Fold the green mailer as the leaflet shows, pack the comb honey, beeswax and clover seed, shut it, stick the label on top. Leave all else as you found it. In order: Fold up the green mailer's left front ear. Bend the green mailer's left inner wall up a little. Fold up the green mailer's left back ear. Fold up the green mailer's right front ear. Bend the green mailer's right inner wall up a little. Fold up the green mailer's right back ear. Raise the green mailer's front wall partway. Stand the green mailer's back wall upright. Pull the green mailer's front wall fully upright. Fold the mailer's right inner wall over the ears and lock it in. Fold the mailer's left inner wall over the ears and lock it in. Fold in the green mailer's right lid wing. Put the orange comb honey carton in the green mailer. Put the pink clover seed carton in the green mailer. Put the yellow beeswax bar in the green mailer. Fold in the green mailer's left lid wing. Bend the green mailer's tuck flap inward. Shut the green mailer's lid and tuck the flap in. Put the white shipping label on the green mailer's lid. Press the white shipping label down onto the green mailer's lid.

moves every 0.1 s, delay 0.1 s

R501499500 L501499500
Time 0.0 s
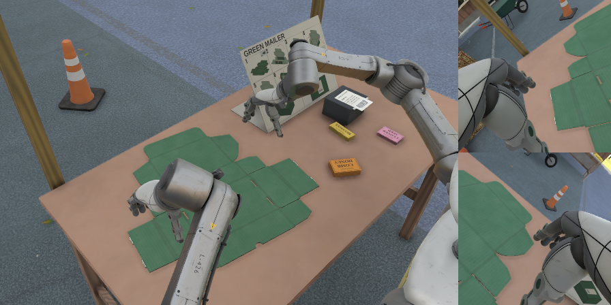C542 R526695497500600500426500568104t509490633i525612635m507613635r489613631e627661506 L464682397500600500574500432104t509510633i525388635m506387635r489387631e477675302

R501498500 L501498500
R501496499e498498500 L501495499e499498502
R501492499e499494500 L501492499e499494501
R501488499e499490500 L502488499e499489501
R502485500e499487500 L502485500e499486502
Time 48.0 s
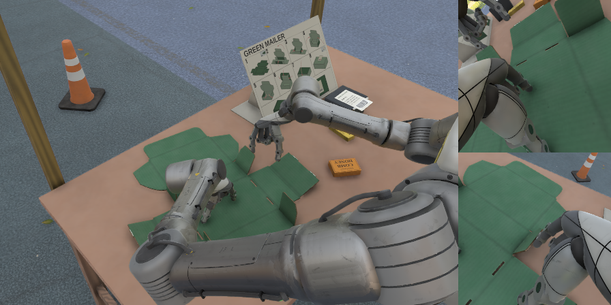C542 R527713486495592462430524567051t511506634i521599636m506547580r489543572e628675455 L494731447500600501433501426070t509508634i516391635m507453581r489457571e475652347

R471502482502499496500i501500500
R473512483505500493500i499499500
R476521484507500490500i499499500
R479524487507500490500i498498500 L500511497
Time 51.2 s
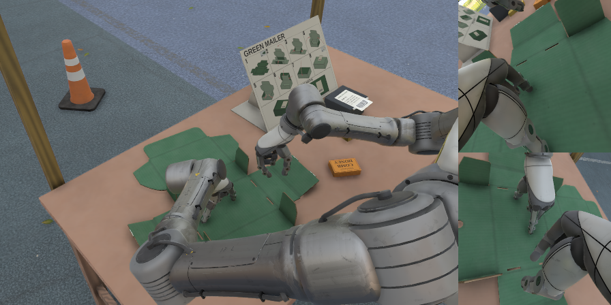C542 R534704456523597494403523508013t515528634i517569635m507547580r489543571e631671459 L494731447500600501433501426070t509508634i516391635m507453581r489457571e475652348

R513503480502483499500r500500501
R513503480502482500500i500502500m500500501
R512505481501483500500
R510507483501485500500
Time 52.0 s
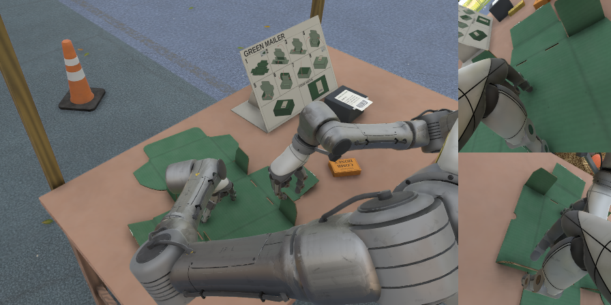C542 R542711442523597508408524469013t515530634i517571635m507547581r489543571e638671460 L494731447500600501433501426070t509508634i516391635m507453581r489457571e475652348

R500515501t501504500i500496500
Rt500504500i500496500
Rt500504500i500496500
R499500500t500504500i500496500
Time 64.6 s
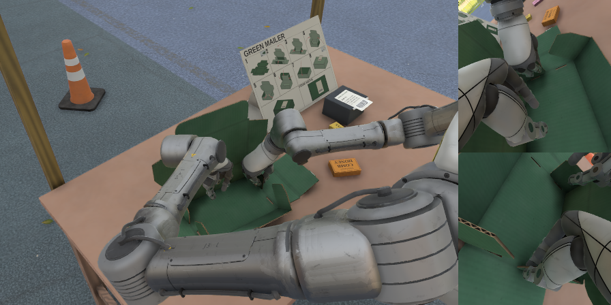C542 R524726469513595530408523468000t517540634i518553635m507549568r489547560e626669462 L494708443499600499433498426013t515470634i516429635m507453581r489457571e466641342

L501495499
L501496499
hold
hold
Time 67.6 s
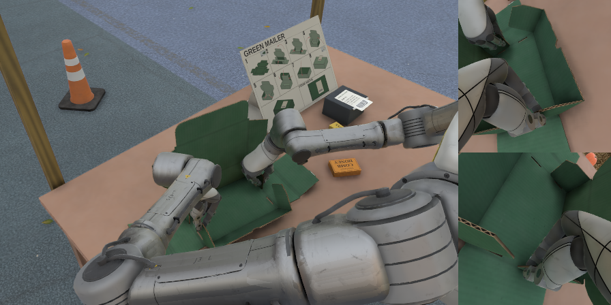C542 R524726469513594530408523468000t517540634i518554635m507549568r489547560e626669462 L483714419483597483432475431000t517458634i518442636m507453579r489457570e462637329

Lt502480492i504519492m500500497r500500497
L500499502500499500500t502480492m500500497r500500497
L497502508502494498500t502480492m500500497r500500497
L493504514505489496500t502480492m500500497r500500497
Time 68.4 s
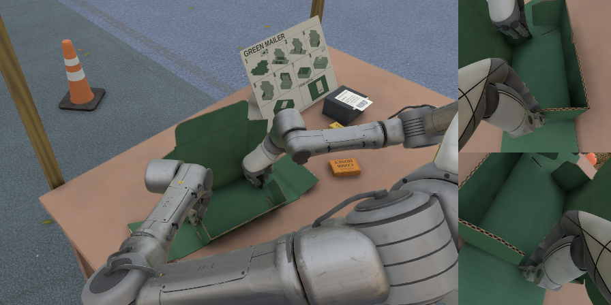C542 R524726469513594530408523468000t517540634i518554635m507549568r489547560e626669462 L479718426493599488448487416000t517458634i518444635m507453571r489456563e464641328

Rt506525489i503482492 L494512509503488494500t502479492m500499497
L495512508501491494500t502479492r500498499
L497512506499494495500t502479492m500499499e503504509
L499511503499497497500t502479492
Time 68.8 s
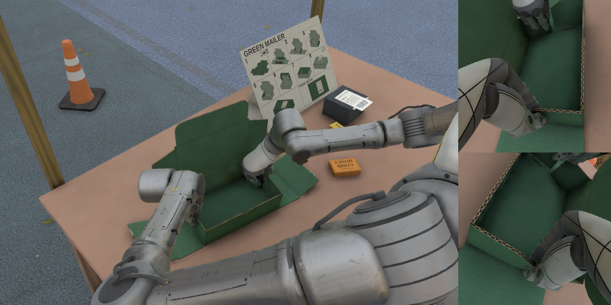C542 R524726469513594530408523468000t517541634i520554635m507549568r489547560e626669462 L476722430504600491461493408000t517459634i518444635m507452568r489454561e466646328

Rt506525490i501481492 L501511501499499498500t502479492
Rt506525490 L501511500498499499500t502479492i502515494
R500504500t507525490 L501512499t502479492i502517492
Rt507525490 Lt502479492
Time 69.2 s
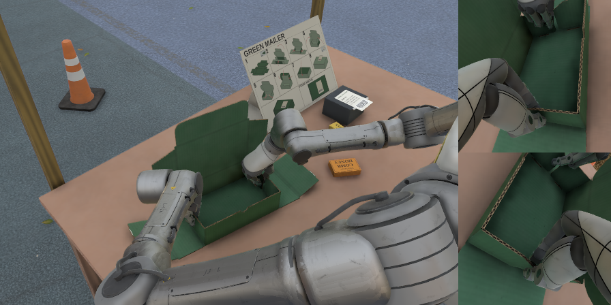C542 R524726469513594530408523468000t517541634i519554635m507549568r489547560e626669462 L476723431505599490462493408000t517460634i518445635m507452568r489454559e467646330

Rt507525489i502482492 Lt502479492i501517492
Rt507525489 Lt502481493i494513494
Rt505519493i501487495 Lt502482493
R501502500t502506498i500495498 L501512497t502481493i500515493
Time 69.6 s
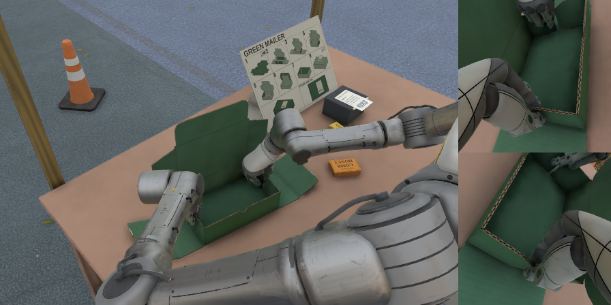C542 R524726469513594530408523468000t517541634i520554636m507549568r489547560e626669462 L476723431505600492463494407000t517459634i520445635m507452568r489454558e467646330

R501501500t500499500i499500500 L501513497t502480493
R501500501t500499500 Lt502481493i500514494
R501499501i500501500 Lt502484494i495512494
R500498501t500499500i500501500 Lt502484494
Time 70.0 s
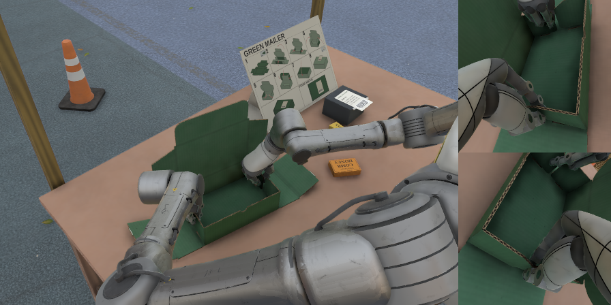C542 R524725469514594530408523468000t517538634i518556636m507549568r489547560e626669462 L476723431504600492463494407000t517457634i523445635m507452568r489454558e467646330

R500495501t499497500i500502501 L501513496t502483493i499514493
R502483498t499493500i499508501m500499504r500499503 Lt502482494
R504471496t499491500i498516500m500499506r500497506 Lt502482493
R505467496499501500500t499490500i498517498m500500506r500497507 Lt502481493
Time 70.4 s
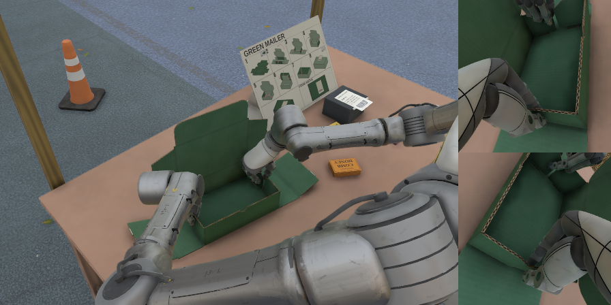C542 R524721468514594530408523469004t516534634i518560637m507548570r489546562e626668463 L476723431504600492462494408000t517460635i519446634m507452568r489454558e467647330

R508470498498504499500t498490500i498513499m500501505r500498507 Lt502480493i502512495
R513477501496508499500t498490500i499509500m499501504r500499505 Lt502480493
R518483505493512499500 Lt502480493
R523490508491515499500m500500502r500500502 Lt502481493
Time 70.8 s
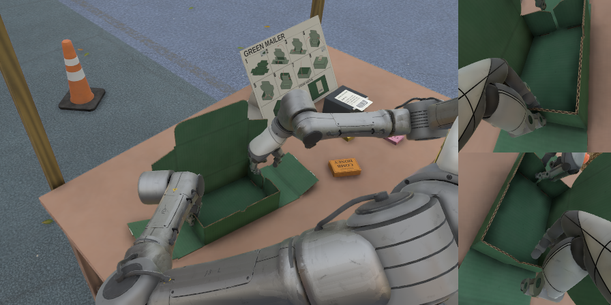C542 R529709468516595525406523475025t514522634i516577636m507548576r489543570e629665466 L476723431504600492462494408000t517459635i520446634m507452568r489454558e467646330

R525493510491517499500t500499500m500500502 Lt502481493
R526496511491518498500t500502500 Lt502481493
R525495511490518498500m500499501 Lt502482493
R526496511490518499500t501503500m500499501 Lt502482493
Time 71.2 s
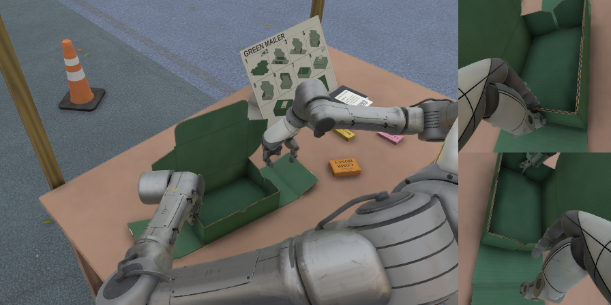C542 R540707471522597508403522496027t514520634i516579636m507548578r489543571e637666465 L476723431504600492462494408000t517459635i520446634m507452568r489454558e467646330

R527495511490519499500m500499501 Lt502482493
R530497512490520499500m500499501 Lt502482493
R531499514489521499500m500500501e526505490 Lt502482493
R530504515490520500500m500500501 Lt502481493
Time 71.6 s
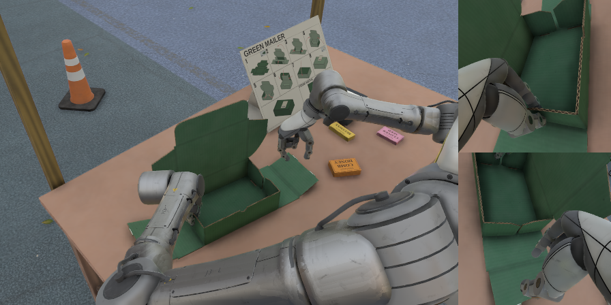C542 R552705475521597487405523519024t514523634i516579636m507547580r489543571e648667463 L476723431504600492462494408000t517459634i520446634m507452568r489454558e467647330

R528508515491518501500 Lt502481493
R525513516493516501500 Lt502481493
R523519517495515502500 Lt502481493
R522527519496515503500 Lt502481493
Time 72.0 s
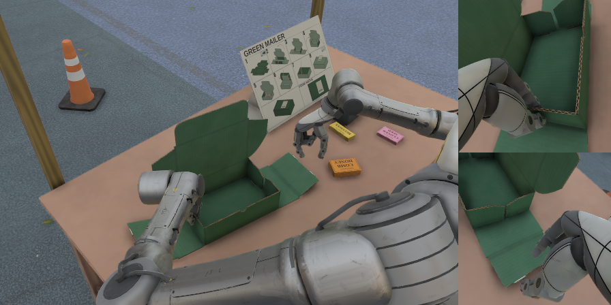C542 R563709481514594470412526540024t514523634i516579636m507547580r489543571e659669458 L476723431504600492462494408000t517459634i520446634m507452568r489454558e467647330

R522533520496514504500 Lt502481493
R515536514496510505500 Lt502481493
R506535505497505505500 Lt502481493
R497529498498502504500 Lt502481493
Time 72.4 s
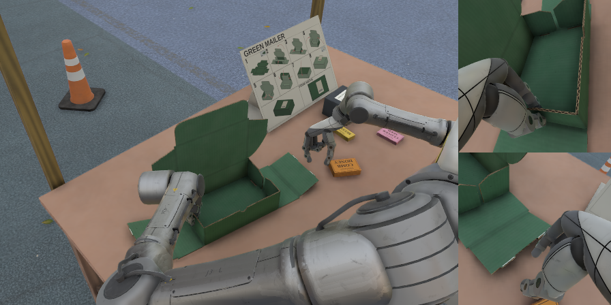C542 R570722487502593463418523553024t514523634i516579636m507547580r489543571e666672451 L476723432504600492462494408000t517459634i520446634m507452568r489454558e467647330

R492522496499500503500 Lt502481493
R493512496 Lt502481493
Lt502481493
R499501499500500500500i500501500 Lt502481493
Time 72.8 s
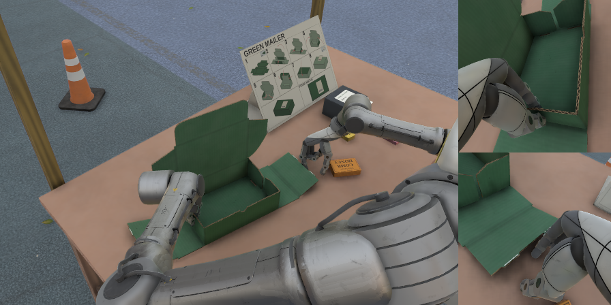C542 R568729486499592461418521553023t514523634i516577636m507547580r489543571e664675447 L476723431504600492462494408000t517459634i520446634m507452568r489454558e467647330

Lt502481493
R499500499i500502500 Lt502481493
R495492497 Lt502481493
R489483494 Lt502481493
R485475492 Lt502481493
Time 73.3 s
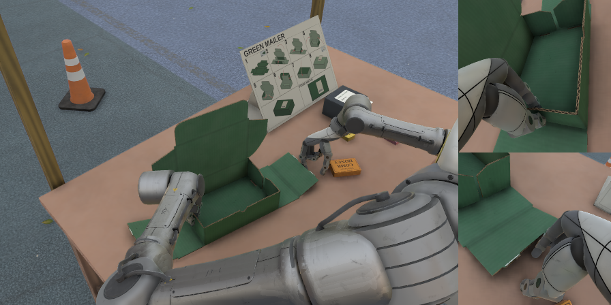C542 R567728486498592461418521553024t514523634i516579636m507547580r489543571e664675447 L476723432504600492462494408000t517459634i520446634m507452568r489454558e467647330

R482471490 Lt502481493
R479471488i500501500 Lt502481493
R477475486 Lt502481493
R476485485 Lt502481493
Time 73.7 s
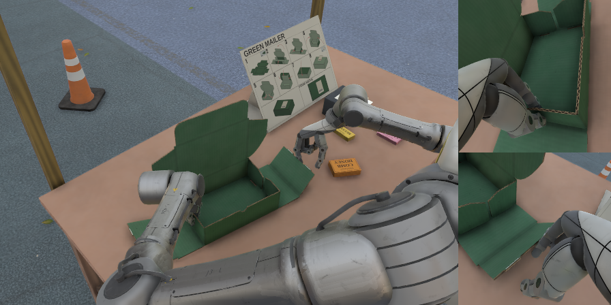C542 R561718482498592462418521553024t514523634i516578635m507547580r489543571e661675450 L476723432504600492462494407000t517459634i520446634m507452568r489454558e467647330

R477498485 Lt502481493
R484514491 Lt502481493
R493527496i500502500 Lt502481493
R499532499 Lt502481493
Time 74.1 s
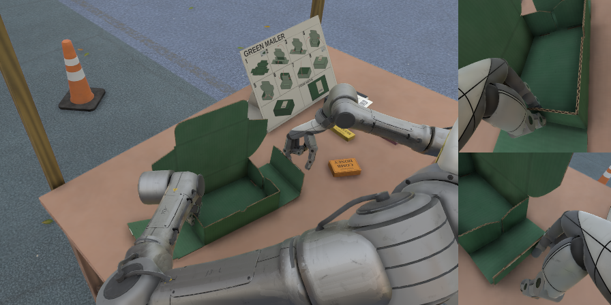C542 R553716477499592461418521553024t514523634i516578635m507547580r489543571e654677449 L476723431504600492462494408000t517459634i520446634m507452568r489454558e467647330

R500531499501499501500 Lt502481493
R500524499502499502500 Lt502481493
R499517499503498503500 Lt502481493
R494510496 Lt502481493
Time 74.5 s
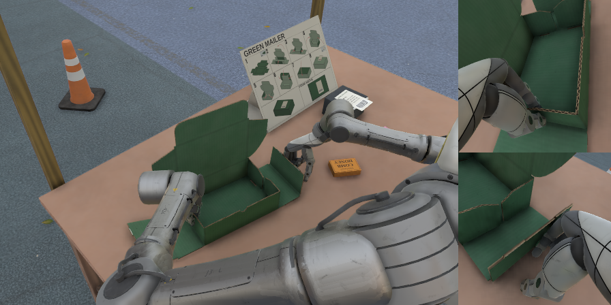C542 R553728477498592462417519553024t514523634i516579635m507547580r489543571e654679446 L476723432504600492462494408000t517459634i520446634m507452568r489454558e467647330

R489503493i500499500 Lt502481493
R490500492501499500500i500502501 Lt502481493
R493496493502498502500 Lt502481493
R494489493504495506500i501505501 L502513496496500497500t502481493
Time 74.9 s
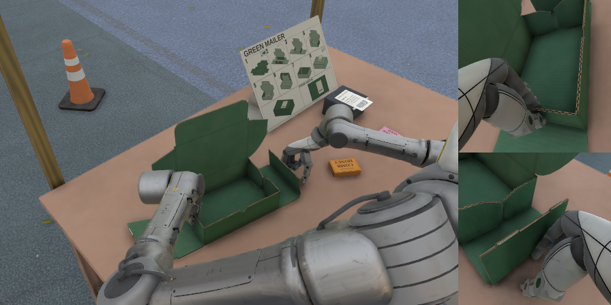C542 R551730476496593465417516553022t514523634i516575635m507547580r489543571e653680444 L476723432504600492462494407000t517459634i520446634m507452568r490454558e467647330

R493482492506492509500i501506501 Lt502481493
R491480491508490511500 Lt502481493
R490483490509489512500i501507501 Lt502481493
R490487491510487512500i502508501 Lt502482494
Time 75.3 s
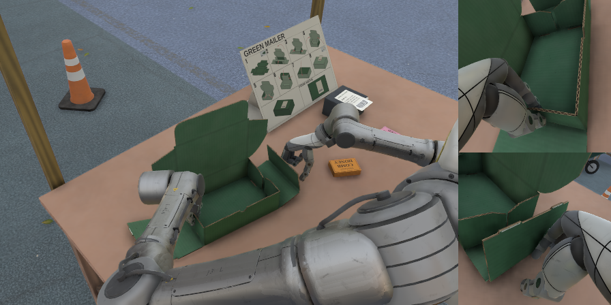C542 R550724475488595473412502547022t514523634i516575635m507547580r489543571e658680443 L476723432504600492463494407000t517459634i520446634m507452568r489454557e467647330

R490491492510485510500i502509501 Lt502482494
R490494494511484508500 L501512496t502482493
R491495496511483507500 Lt502482493
R492496497511483506500 Lt502482493
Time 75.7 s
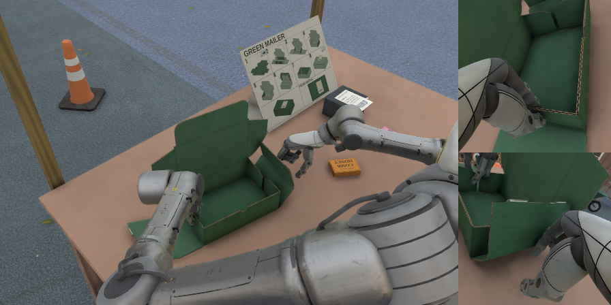C542 R546719473477596484406483529025t514523634i517581636m507547580r489543571e662678444 L476723431505600492462494407000t517459634i520446634m507452568r489454558e467647330

R492496497511483506500i500501501 Lt502482494
R492496497510484508500i500500501e503487517 Lt502482494
R492497497509485510500i500499500 Lt502482494
R491497497509485511500i500499500 Lt502482493
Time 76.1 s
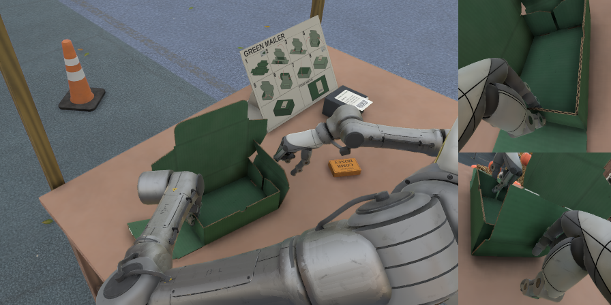C542 R542717473471595493404471503026t514523634i517582636m507547580r489543571e664673451 L476723431505600492462494408000t517459634i520446634m507452568r489454557e467647330

R491498497509485511500 Lt502482493
R491499497507485512500i500500499 Lt502482493
R492499498506485513500e496473531 Lt502482494
R494495501506486513500i500502500 Lt502482494
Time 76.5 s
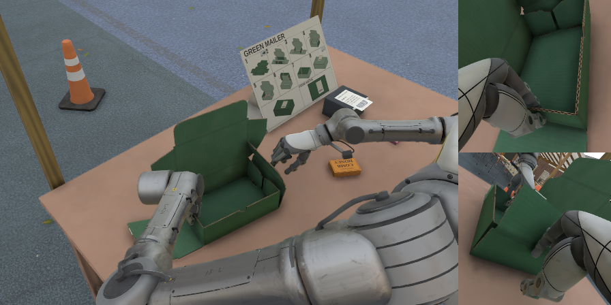C542 R538716472456590497412457479023t514523634i516578636m507547580r489543571e664665461 L476723431505600492462494407000t517459634i520446634m507452568r489454557e467646330

R493491500506487513500 Lt502482494
R487491495505489509500i500505501 Lt502482493
R481495489504491503500 Lt502481493
R484499491503495500500i499506501 Lt502481493
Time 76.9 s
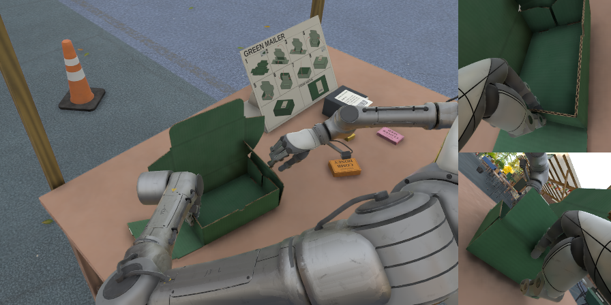C542 R535714472442582496426446460022t514523634i517576635m507547580r489543571e662661466 L476724431505600492463494407000t517459634i520446634m507452568r490455557e467647330

R492500494i499509501 Lt502482493
Ri499513502 Lt502481493
Ri499515502 Lt502481493
R495501496i499516502 Lt502481493
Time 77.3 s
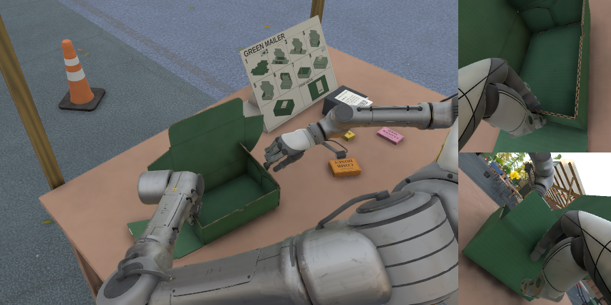C542 R532713470442581496428446456020t514523634i517572634m507547580r489543571e659661467 L476723432505600492463494407000t517459634i520446634m507452568r490455557e467647330

R489502491501499497500i499517502 Lt502481493
R482503486502499495500i499518502 Lt502481493
R476504482503500494500i498523502 Lt502481493
R474506479503500493500i498532504 Lt502481493
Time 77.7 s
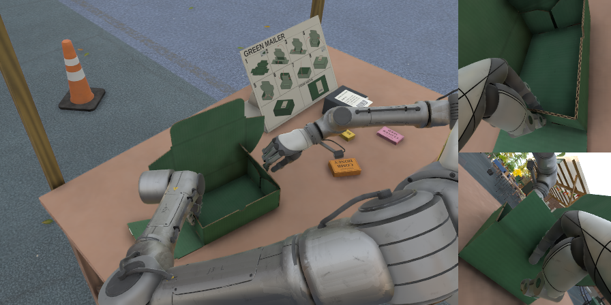C542 R529713469445583497426450455014t514523634i518560631m507547580r489543571e657660469 L477723432504600492462494408000t517459634i520446634m507452568r490455557e467647330

R477507480505499490500i497542506 Lt502481493
R481508485508499487500t500503500i495531510 Lt502481493
R483511488509500485500t501506500i495523510 Lt502481493
R486515489509501484500t501507500i496521511 Lt502481493
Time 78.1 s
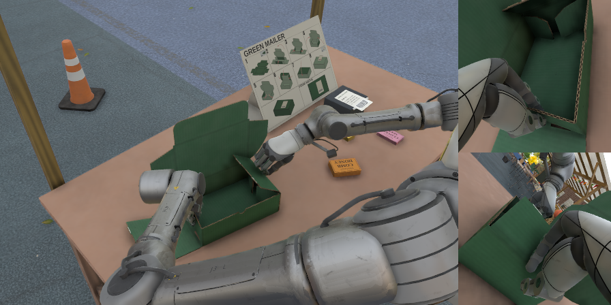C542 R526714466457590505421465450005t514524634i521543624m507547580r489543571e650660470 L477723432504600492462494408000t517459634i521445635m507452568r489454557e467646330

R489518491509501484500i496522512 Lt502481494
R493521493508501486500t500501500i495524514 Lt502482494
R497522494505501489500t498488499i495526515 L501511496t502482494
R500522496503501492500t497480499i495526516 L502509497t502482493
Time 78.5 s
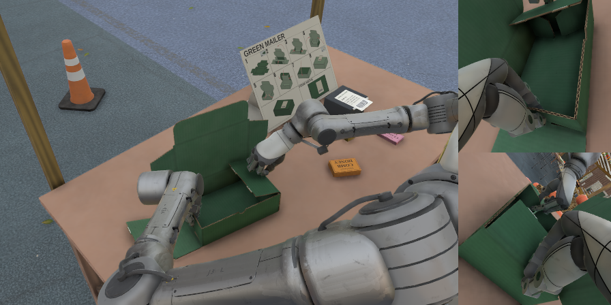C542 R523715465475595516416487447000t515526635i523533619m507547580r489543571e642662469 L476723431505600492462494408000t517459634i521445635m507452568r489454558e467646330

R501522497503501494500t497480499 L502508497t502482494
R502523498503501495500t497484500i494526516 L502507497t502482494
Rt498488500i495526516 Lt502482494
Lt502482494
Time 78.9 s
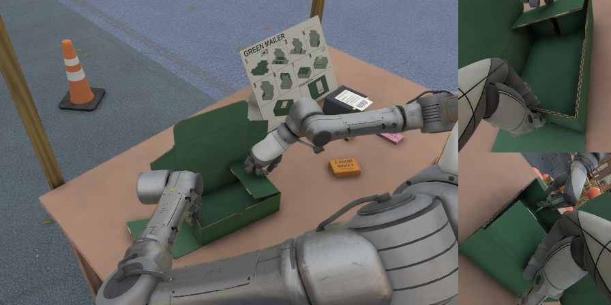C542 R522715465482596520416496447018t511504634i523530619m507547580r489543571e638662470 L476723431505599491462494408000t517458635i521444635m507452568r489454558e467646330

Rt499493500i495526516 Lt502483493
R505522499i495526516 Lt502483493
Rt500503500i495527514m500500499r500500499 Lt502482493
Rt500512501i496522511m500500497r500500497 Lt502482494
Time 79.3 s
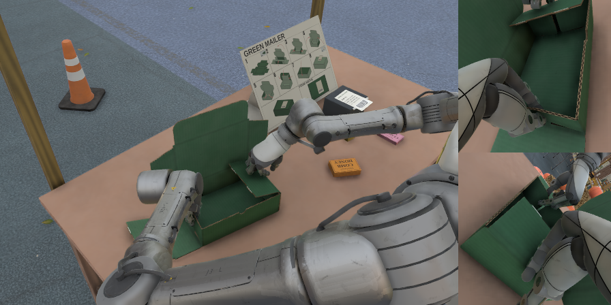C542 R523716465483596520415496447026t510496634i523529623m507547580r489543571e638662470 L476723431505599491462493408000t517459634i521445635m507452568r489454558e467646331

Rt500518501i497515508m500500496 Lt502482494
Rt500516501r500500497 Lt502482494
Rt499510500m500500497r500500497 Lt502482493
Rt498505499m500500497r500500497 Lt502482493
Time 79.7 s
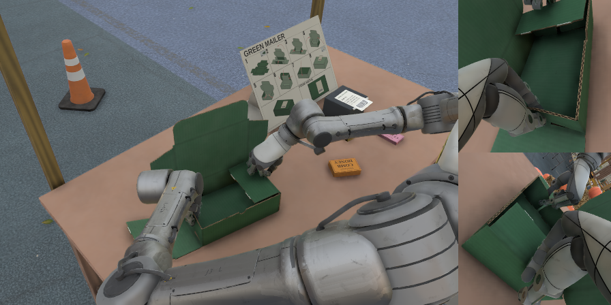C542 R523716465482596520416496447007t512514636i524527620m507547576r489543568e638662469 L476723431505599491462493408000t517459635i521445635m507452568r489454558e467646330

Rt498502499m500500497r500500497 Lt502482494
Rt498501500i496517511m500500497r500501497 Lt502482494
Rt498501500m500500497r500501497 Lt502482494
Rt498501500m500500497r500501497 Lt502482493
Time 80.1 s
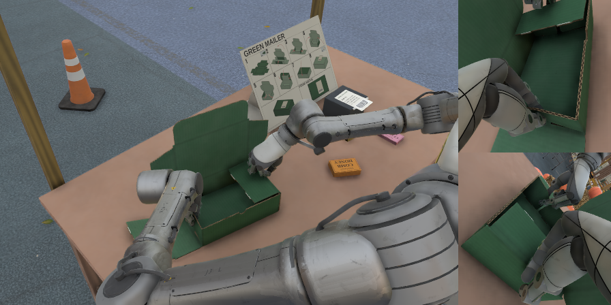C542 R523717465482596520416496447004t513516635i524527620m507547573r489544564e638662469 L476723431505599491462493408000t517459635i521445635m507452568r489454558e467646330

Rt498501499m500500497 Lt502482493
Rt498501500m500501497r500501498 Lt502482493
Rt498501500r500501499 Lt502482493
Rt498500500r500502499 Lt502482494
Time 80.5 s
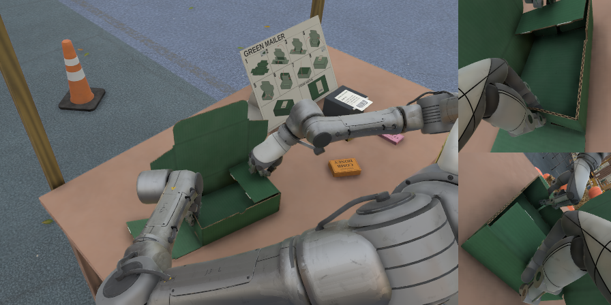C542 R523717465483596520416496447004t513517635i524527620m507548568r489545561e638662469 L476723431505599491462493408000t517459634i521445635m507452568r489454558e467646330

Rt498500500 Lt502482494
Rt498500500 Lt502482494
Rt498500500 Lt502482493
Rt498501499 Lt502482493
Rt498501499 Lt502482493
Rt498500500 Lt502482493
Rt498500500i497516510 Lt502482494
Rt498500500 Lt502482494
Rt498501500 Lt502482494
Rt498501500 Lt502482493
Rt498501500 Lt502482493
Rt498501500 Lt502482493
Rt498500500 Lt502482493
Rt498500500 Lt502482494
Rt498500500 Lt502482494
Rt498500500 Lt502482494
Rt498500500 Lt502482493
Rt498501500 Lt502482493
Rt498501499 Lt502482493
Rt498501499 Lt502482493
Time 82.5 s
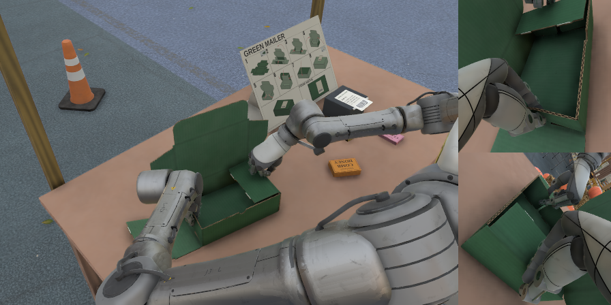C542 R523717465483596520415496447003t513518635i522526619m507548568r489547560e638663469 L476723431505599491462493408000t517459634i521445635m507452568r489454558e467646330

Rt498500500 Lt502482494
Rt498500500 Lt502482494
Rt498500500 Lt502482494
Rt498500500 Lt502482493
Rt498500500 Lt502482493
Rt498500500 Lt502482493
Rt498501500 Lt502482493
Rt498501500 Lt502482494
Rt498501500 Lt502482494
Rt498501499 Lt502482494
Rt498500499 Lt502482493
Rt498500500 Lt502482493
Rt498500500 Lt502482493
Rt498500500 Lt502482493
Rt498500500 Lt502482494
Rt498500500 Lt502482494
Rt498500500 Lt502482494
Rt498501500 Lt502482493
Rt498501500 Lt502482493
Rt498501500 Lt502482493
Rt498501499 Lt502482493
Rt498500499 Lt502482494
Rt498500499 Lt502482494
Rt498500500 Lt502482494
Rt498500500 Lt502482493
Rt498500500 Lt502482493
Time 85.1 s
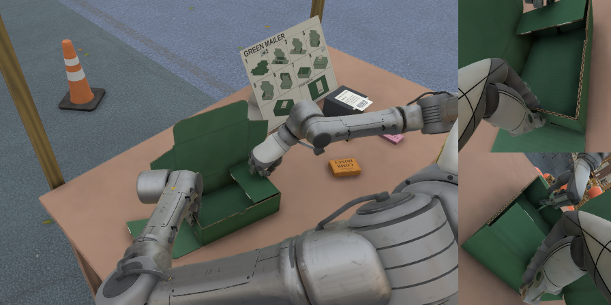C542 R523717465483596520415496447004t513517635i522526619m507548568r489547560e638663469 L476723431505599491462493408000t517459635i521445635m507452568r489454558e467646330

Rt498500500 Lt502482493
Rt498500500 Lt502482493
Rt498500500 Lt502482494
Rt498501500 Lt502482494
Rt498501500 Lt502482494
Rt498501500 Lt502482493
Rt498501500 Lt502482493
Rt498500500 Lt502482493
Rt498500500 Lt502482493
Rt498500500 Lt502482494
Rt498501499 Lt502482494
Rt498501499 Lt502482494
Rt498500500 Lt502482493
Rt498500500 Lt502482493
Rt498500500 Lt502482493
Rt498501500 Lt502482493
Rt498500500 Lt502482494
Rt498500500 Lt502482494
Rt498500500 Lt502482494
Rt498500500 Lt502482493
Rt498501500 Lt502482493
Rt498501499 Lt502482493
Rt498501499 Lt502482493
Rt498500499 Lt502482494
Rt498500500 Lt502482494
Rt498500500 Lt502482494
Rt498500500 Lt502482493
Rt498500500 Lt502482493
Rt498500500 Lt502482493
Rt498500500 Lt502482493
Rt498501500 Lt502482494
Rt498501500 Lt502482494
Rt498501500 Lt502482494
Rt498500500 Lt502482493
Rt498500500 Lt502482493
Rt498500500 Lt502482493
Rt498501500 Lt502482493
Rt498501499 Lt502482494
Rt498501499 Lt502482494
Rt498500499 Lt502482494
Rt497500500 Lt502482493
R502509499t498500500i498522513m500500501r500499501 Lt502482493
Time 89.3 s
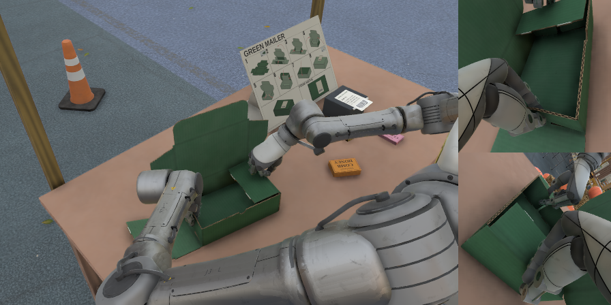C542 R523717465483596520415496447003t513518635i522526619m507548568r489547560e638663469 L476723431505599491462493408000t517459635i521445635m507452568r489454558e467646330

R501501500500500500500t498498500i496538516m500499506r500498505 Lt502482493
R501498499497500505500i494551516r500497508 Lt502482493
R501497497493502512500t500500499i495548514m500498509r500499506 Lt502482493
R501499495491503516500i494551512m500500507r500499506 Lt502482493
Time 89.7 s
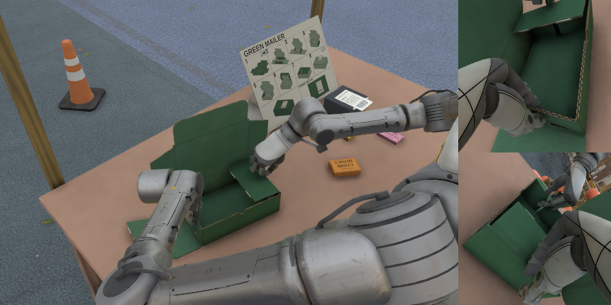C542 R525715466479596517416491447010t513516635i522538623m507547574r489544567e640662470 L476723431505599491462493408000t517459635i521445635m507452568r489454558e467646330

R500500492490502517500i493553511 Lt502482493
R498498490490502517500i493557510 Lt502481493
R497497490490502517500i493559509m500500501r500500501 Lt502481493
R497499492489502516500i493562507 Lt502480493
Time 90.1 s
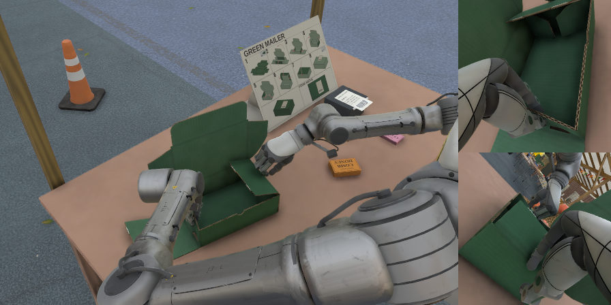C542 R526713465457590506420465452014t513518634i520549626m507547580r489543571e651662468 L476723431505599491462493408000t517461635i521446634m507452568r489454558e467646330

R498500494490501516500t500501500i493563506e507489508 L501508497t502480493
R498502496490501515500i494563504e504500499 Lt502480493
R496502496490501515500i495562502e503524477 Lt502480493
R494501496490501516500t500499500e499543457 Lt502480493
